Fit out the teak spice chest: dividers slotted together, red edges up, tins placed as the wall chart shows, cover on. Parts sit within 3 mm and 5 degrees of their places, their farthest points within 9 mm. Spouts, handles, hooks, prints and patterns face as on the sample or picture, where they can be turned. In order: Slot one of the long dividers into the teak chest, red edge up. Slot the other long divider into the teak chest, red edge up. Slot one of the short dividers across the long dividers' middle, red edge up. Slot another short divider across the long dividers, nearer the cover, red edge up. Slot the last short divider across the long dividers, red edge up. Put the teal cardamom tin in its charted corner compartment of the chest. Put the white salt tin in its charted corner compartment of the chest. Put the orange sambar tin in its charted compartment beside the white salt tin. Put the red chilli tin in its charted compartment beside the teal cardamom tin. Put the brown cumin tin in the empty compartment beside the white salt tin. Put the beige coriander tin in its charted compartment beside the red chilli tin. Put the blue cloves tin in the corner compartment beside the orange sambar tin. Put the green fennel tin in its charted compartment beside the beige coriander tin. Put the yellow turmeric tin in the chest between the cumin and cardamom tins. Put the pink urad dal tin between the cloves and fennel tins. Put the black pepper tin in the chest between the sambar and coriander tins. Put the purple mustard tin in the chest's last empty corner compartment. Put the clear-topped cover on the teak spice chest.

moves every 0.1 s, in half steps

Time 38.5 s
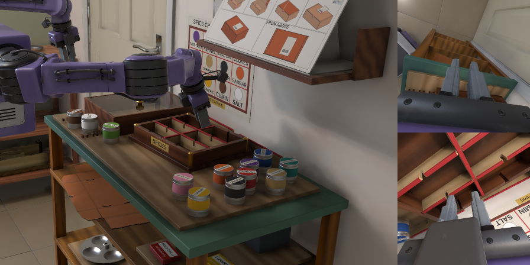C520 R507633629525588541469467589028e470574526 L382619732511598517572480566018e295562704

R652498468578602557500
R654500467571602564500
R651500469562598569500
R634508472543588566500
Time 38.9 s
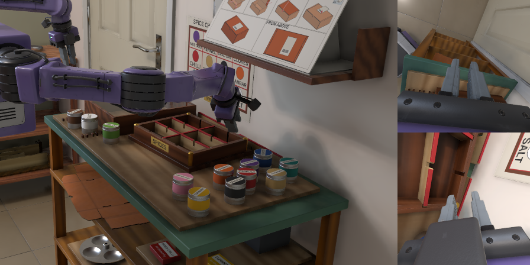C520 R530633624527576559531435569028e469580522 L383619732511598517572480566018e295562704

R611518478524574562500
R577530485500554553500
R547538492485534544500
R523536498479518531500
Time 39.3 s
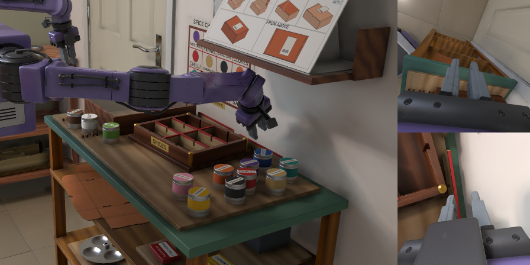C520 R545637621523580556570447547028e472581533 L383619732511598518572480566018e295562704

R509528500480508520500
R503516501487504510500
hold
R499502498496500502500
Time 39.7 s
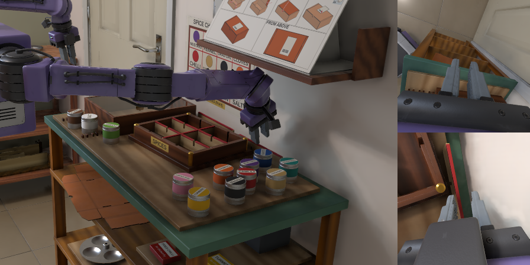C520 R546641621517586548576457549028e472581542 L383619732511598517572480566018e295562704

hold
R500500500
hold
R500502500
R500510500
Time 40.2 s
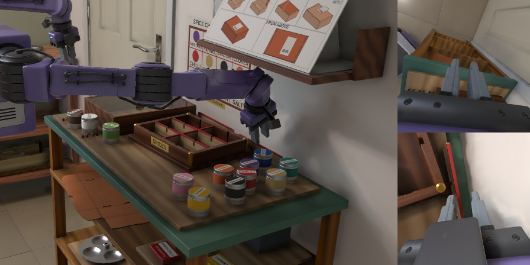C520 R546641621517586548576458549028e472581542 L383619732511598517572480566018e295562704

R498522501
R498534501
R498540501
R500538500
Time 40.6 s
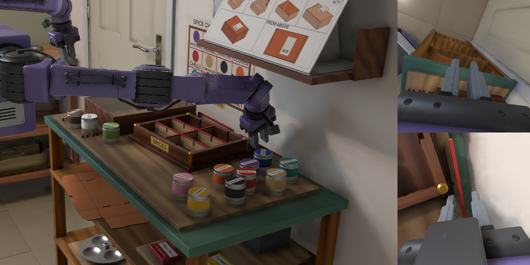C520 R546646621517586548576458549028e472583543 L383619732511598517572480566018e295562704

R500530500
hold
R499508498500500500472
hold
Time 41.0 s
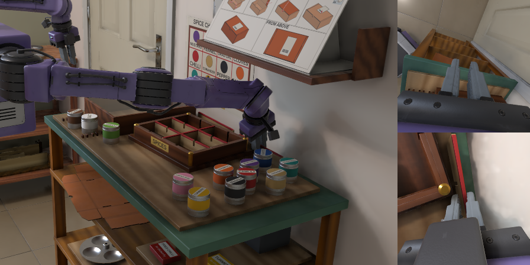C520 R546648621517586548576458549005e472584544 L383619732511598517572480566018e295562704

hold
hold
R500498500499500498500
R500488500504500494500e500500480
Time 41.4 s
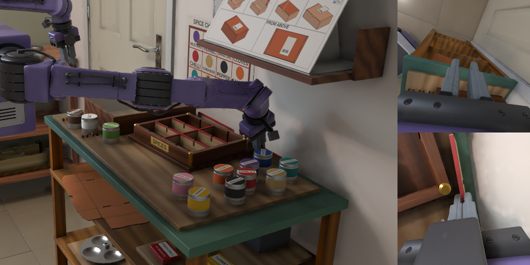C520 R546649621517586548576458549005e472584543 L383619732511598517572480566018e295562704

R499474498507502486500e501494460
R495448498516502473500
R488424497524506461500
R469414503526514455500
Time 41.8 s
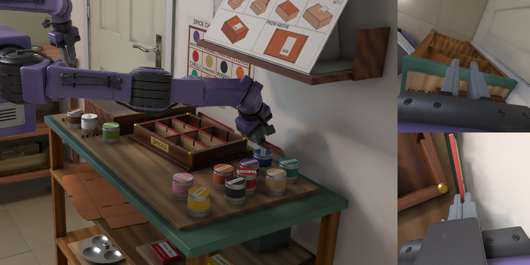C520 R546641620531579553570443544005e472582534 L383619732511598517572480566018e295563704

R447418513525524458500
R426438529518536472500e486464445
R411460541509546487500
R402478549504558500500
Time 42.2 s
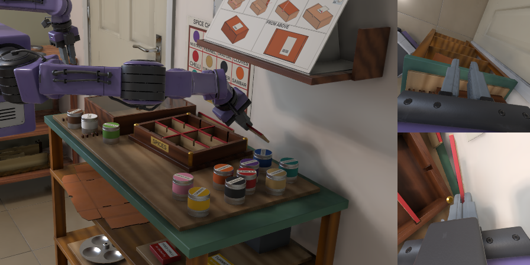C520 R534632624552569551567431526005e469576523 L382619732511598517572480566018e295562704

R398486551500568509500
R394490553499574518500
R393490551499576527500
R392492552502576534500
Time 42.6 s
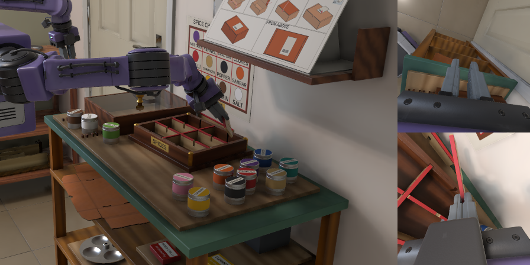C520 R518630632560574530578438497005e471571533 L382619732511598517572480566018e295562704

R393494549505576540500e498468611
R394496546510576546500e492472603
R395496544517576552500e489476586
R396494541525576555500e490482564
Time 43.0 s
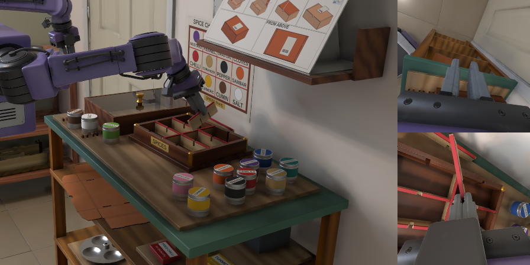C520 R502630640548587512583459461005e470566549 L383619732511598518572480566018e295563704

R398496537532574556500
R407504531534566550500
R422516527535556543500
R442526518528542533500
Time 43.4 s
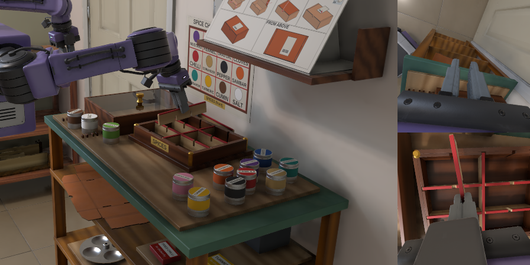C520 R488631645529594515570490429005e470565554 L382619732511598517572480566018e295562704

R463530510521528521500
R480524505512514512500
hold
hold
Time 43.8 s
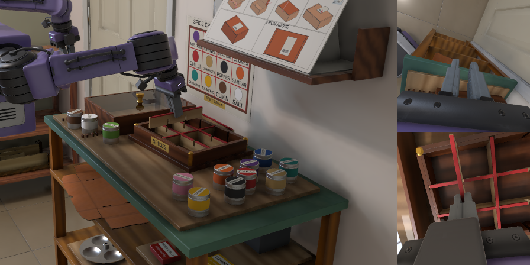C520 R484634646524595519564500423005e470566553 L383619732511598517572480566018e295562704

hold
hold
R500504500
R503510501500502500500
R503514501e502512504
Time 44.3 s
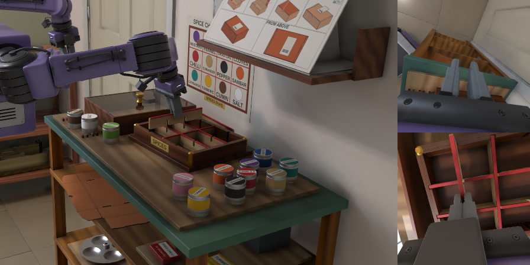C520 R485635646524595519563500422005e470566553 L383619732511598517572480566018e295562704

R501516502
R500520500
R500526500
R499534498
